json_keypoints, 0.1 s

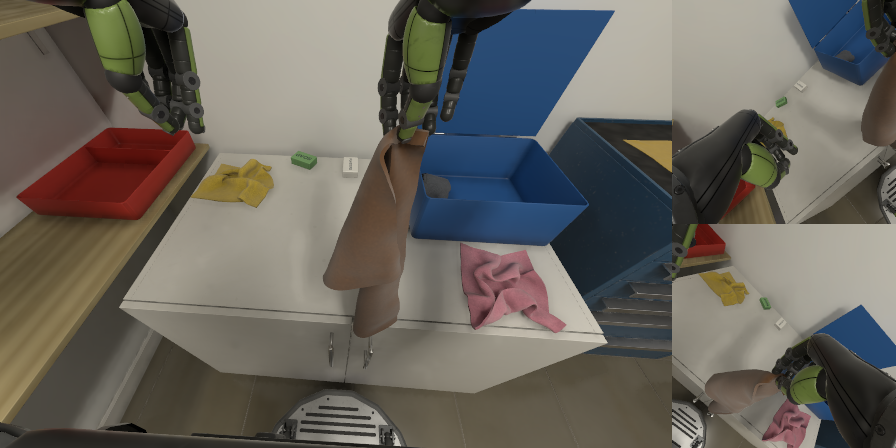R 336 -51 448, -4 -1 -100, 98 18 -4, 0, tips 15 46 122, 26 56 125, 4 57 125, -12 51 122, -28 52 110. L 337 172 452, -4 2 -100, -98 21 4, 0, tips 9 -39 121, 27 -51 126, 3 -52 124, -12 -51 121, -28 -53 109. Base. Head 3 49. Camera 99 5 574, 66 3 -75, 5 -100 0
{"right": {"points": [341.7, -49.9, 567.8, 326.7, -53.0, 448.4, 346.3, -49.4, 447.5], "thumb": [15.1, 45.7, 122.1], "index": [26.0, 55.8, 125.5], "middle": [3.9, 56.8, 125.4], "ring": [-12.3, 50.6, 121.7], "little": [-27.9, 52.2, 109.6]}, "left": {"points": [341.2, 169.3, 571.6, 326.8, 173.9, 452.2, 346.3, 169.7, 451.3], "thumb": [8.7, -38.5, 120.9], "index": [26.7, -51.1, 126.0], "middle": [3.0, -52.1, 124.0], "ring": [-12.3, -51.0, 121.1], "little": [-27.7, -52.8, 109.1]}, "base": [0.0, 0.0, 0.000], "head": [0.049, 0.850]}

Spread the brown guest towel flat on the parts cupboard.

{"right": {"points": [341.7, -50.0, 568.0, 326.6, -53.2, 448.6, 346.3, -49.5, 447.7], "thumb": [19.2, 72.4, 107.3], "index": [20.1, 38.7, 117.4], "middle": [4.6, 47.0, 120.4]}, "left": {"points": [341.2, 169.2, 571.6, 326.7, 173.8, 452.2, 346.2, 169.6, 451.3], "thumb": [12.7, -57.5, 113.9], "index": [22.7, -40.1, 122.0], "middle": [4.0, -47.1, 122.0], "little": [-27.7, -52.9, 109.1]}, "base": [0.0, -0.1, 0.000], "head": [0.048, 0.850]}
